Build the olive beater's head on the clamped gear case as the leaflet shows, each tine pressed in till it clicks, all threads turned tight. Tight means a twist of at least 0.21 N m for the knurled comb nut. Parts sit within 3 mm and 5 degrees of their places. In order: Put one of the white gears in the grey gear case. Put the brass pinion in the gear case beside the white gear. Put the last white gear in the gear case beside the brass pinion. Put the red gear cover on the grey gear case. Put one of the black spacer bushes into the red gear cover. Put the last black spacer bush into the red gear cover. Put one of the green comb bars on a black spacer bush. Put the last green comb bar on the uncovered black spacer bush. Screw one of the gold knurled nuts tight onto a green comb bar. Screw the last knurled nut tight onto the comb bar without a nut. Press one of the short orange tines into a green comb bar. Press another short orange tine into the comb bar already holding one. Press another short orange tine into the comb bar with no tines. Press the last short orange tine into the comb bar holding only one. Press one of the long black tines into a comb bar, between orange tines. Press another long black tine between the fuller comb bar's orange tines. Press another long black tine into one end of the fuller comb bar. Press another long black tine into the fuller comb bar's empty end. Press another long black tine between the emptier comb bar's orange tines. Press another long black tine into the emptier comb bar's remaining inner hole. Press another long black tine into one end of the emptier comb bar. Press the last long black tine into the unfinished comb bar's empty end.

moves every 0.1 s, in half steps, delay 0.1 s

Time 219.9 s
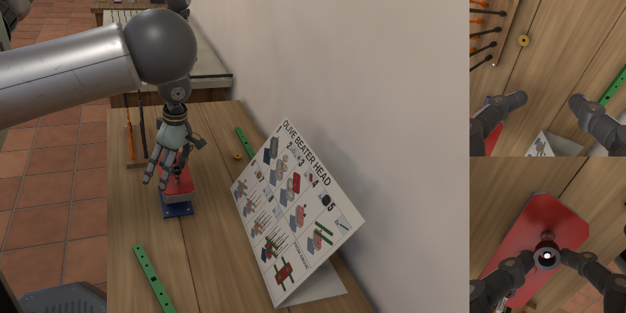C536 R473644431500600500446500416020t500480644i523578645m500517645r477589640e478539364 L464614519500600500579500561039t500529645i523398629m500473647r477397629e392525527

R499538497
R499532497
R497520497
R499508497
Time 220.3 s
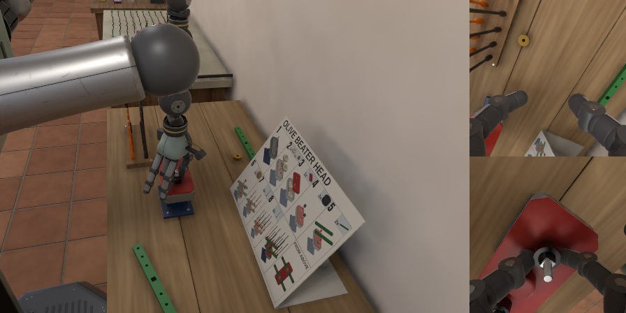C536 R473652431500600500446500416020t500480644i523578645m500517645r477589640e478544365 L464614519500600500579500561039t500529645i523398629m500473647r477397629e392525527

hold
hold
hold
Rt500504499m500493498
Rt500499500m500499500
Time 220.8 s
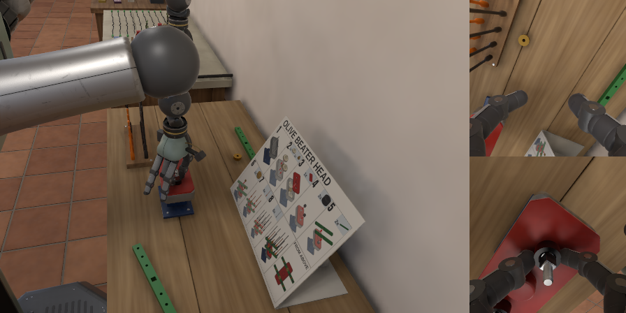C536 R473652431501600500446501416020t500480644i523578645m500517645r477589640e478545366 L464614519500600500579500561039t500529645i523398629m500473647r477397629e392525527

Rm500501500
Rt500499500
Rt500499500m500501500
Rt500498500m500501500
Rt500494500i500502499m500505500r500501499
Rt500492501i500513493m500508501r500507495
